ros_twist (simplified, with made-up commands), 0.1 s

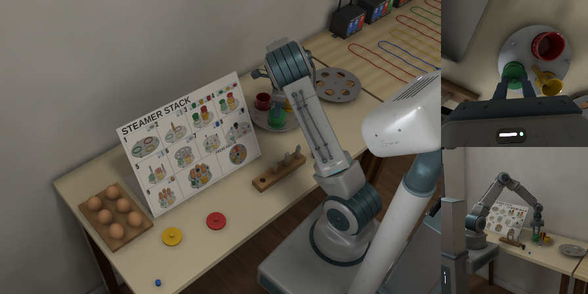R 503 -269 72, 1 -1 -100, 54 -84 2, 28. Base. Camera -162 700 1187, 46 -48 -75, -72 -70 0

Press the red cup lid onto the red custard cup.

twist: {linear: {x: -0.006, y: 0.007, z: 0.062}, angular: {x: 0.00, y: 0.00, z: 0.00}}
gripper: {position: 0.028}
cmd_vel: {linear: {x: 0.000, y: 0.000}, angular: {z: 0.00}}
